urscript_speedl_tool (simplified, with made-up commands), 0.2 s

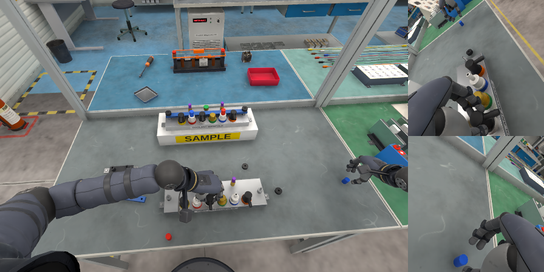R 554 637 325, 1 100 3, 26 -3 96, 33, tips 15 23 125, 24 70 125, 6 71 125, -10 40 66, -21 39 60. L 19 622 234, 1 100 0, -96 0 -27, 16, tips 15 -31 124, 24 -62 125, 5 -63 125, -10 -43 56, -22 -42 51. Base. Camera 695, 0 78 63, 100 0 0

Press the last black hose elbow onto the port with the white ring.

right: speedl(in_tool([0.000, 0.000, 0.000, 0.00, 0.00, 0.00]), a=5)
right: rq_move(168)
right: set_thumb([0.000, 0.000, 0.000])
right: set_index([0.000, 0.000, 0.000])
right: set_middle([0.000, 0.000, 0.000])
right: set_ring([0.000, 0.000, 0.000])
right: set_little([0.000, 0.000, 0.000])
left: speedl(in_tool([0.001, 0.000, 0.055, 0.00, 0.00, 0.00]), a=5)
left: rq_move(251)
left: set_thumb([0.000, 0.000, 0.000])
left: set_index([0.000, 0.000, 0.000])
left: set_middle([0.000, 0.000, 0.000])
left: set_ring([0.000, 0.000, 0.000])
left: set_little([0.000, 0.000, 0.000])
set_base([0.000, 0.000, 0.00])
